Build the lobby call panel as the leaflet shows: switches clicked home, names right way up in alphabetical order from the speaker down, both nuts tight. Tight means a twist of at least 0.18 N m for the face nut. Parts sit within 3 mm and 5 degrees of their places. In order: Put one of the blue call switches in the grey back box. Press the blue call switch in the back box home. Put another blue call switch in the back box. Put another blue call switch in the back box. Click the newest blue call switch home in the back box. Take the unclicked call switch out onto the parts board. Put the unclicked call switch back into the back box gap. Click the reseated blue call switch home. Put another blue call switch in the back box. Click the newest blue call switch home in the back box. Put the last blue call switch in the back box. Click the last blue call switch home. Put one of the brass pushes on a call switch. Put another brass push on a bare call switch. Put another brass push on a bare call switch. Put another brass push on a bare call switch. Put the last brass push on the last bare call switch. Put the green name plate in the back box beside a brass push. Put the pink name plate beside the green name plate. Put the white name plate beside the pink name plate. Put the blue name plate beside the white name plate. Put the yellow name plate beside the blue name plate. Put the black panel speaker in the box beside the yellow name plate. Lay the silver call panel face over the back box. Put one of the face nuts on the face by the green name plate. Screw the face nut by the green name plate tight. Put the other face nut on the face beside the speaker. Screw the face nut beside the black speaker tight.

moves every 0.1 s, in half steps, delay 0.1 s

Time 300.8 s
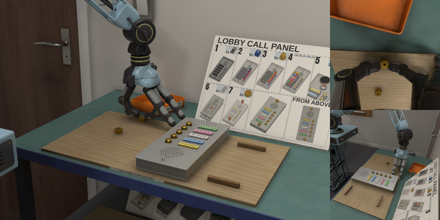C521 R480636593503600498589497454017t500477658i530624657m500518661r470621660e398494550

R500494500t500504498i500492506m500495497r500495504
R500490500i500492506m500495498r500495504
R504484498i500492506r500494504
R513470492i500493505
R526454485i500492505
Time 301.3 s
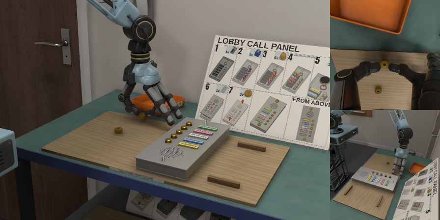C521 R481633592503600498589497454017t500477658i530612667m500518660r470614666e398493549

R547446472t500503499r500495503e516478482
R564448464r500494503
R577462457
R589474451500500502500
R595486449
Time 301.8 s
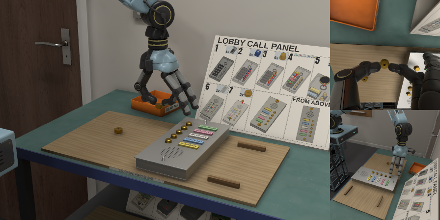C521 R497621583503600498589497454017t500477658i530606670m500518660r470606670e405488544

R594496447e567512490
R594500447e566516492
R591502449e565518490
R576504457502502500500e557516491
R557508467
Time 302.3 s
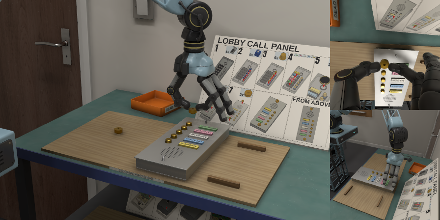C521 R519620570502600499589498454017t500477658i530606671m500518660r470605670e423491540

R534506482500500500500
R515508492
R504504498
R500500500
hold
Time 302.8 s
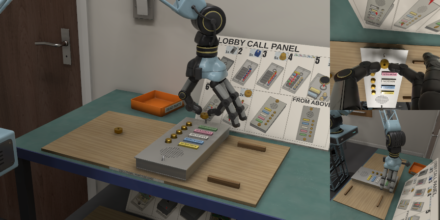C521 R528622564501600499589499454017t500477658i530606671m500518660r470605670e430493539

hold
hold
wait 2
R503502508
R506504515
R506506519
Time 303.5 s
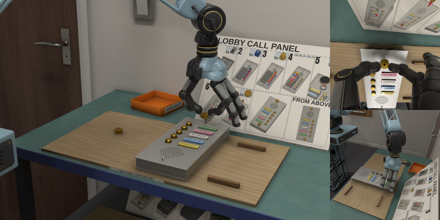C521 R528622565501600499589498454017t500477658i530606671m500518660r470605670e430494540

R506506515
R503504508
R500506500
hold
R498504496
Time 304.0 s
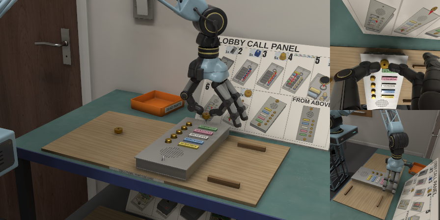C521 R529624568501600499589498454017t500477658i530606671m500518660r470605670e432496541

hold
R500502498
R500504500
hold
R500504500
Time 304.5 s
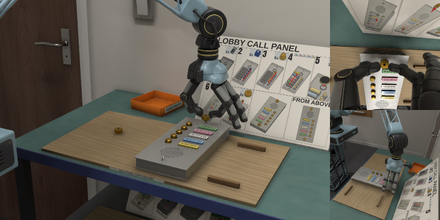C521 R529625568501600499589499454017t500477658i530606671m500518660r470605670e432496541

hold
R502502500
hold
R500500500
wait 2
R500502500
R500504500
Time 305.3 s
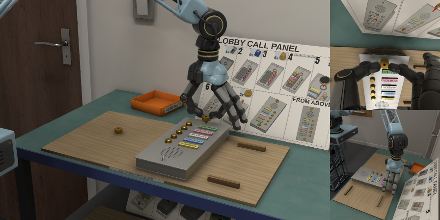C521 R529626568501600499589498454017t500477658i530606671m500518660r470605670e432497541

R500504500
R500502500
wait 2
R500502500t500502499m500498499
Rt500500501m500499500
Rt500499500m500501500
hold
Rt500498500m500502500
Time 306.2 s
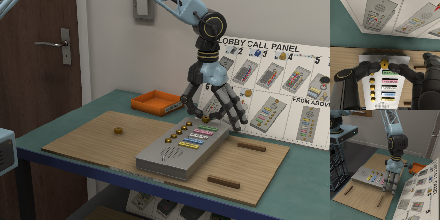C521 R529627568501600499589498454019t500477659i530606671m500519660r470605670e432497541

Rt500498500m500502500
Rt500496500m500504500
Rt500498500i500509494m500504500r500509494
Ri500513491r500514491
Ri500514491r500515490
Ri500510492r500511492
Ri500507494r500506495
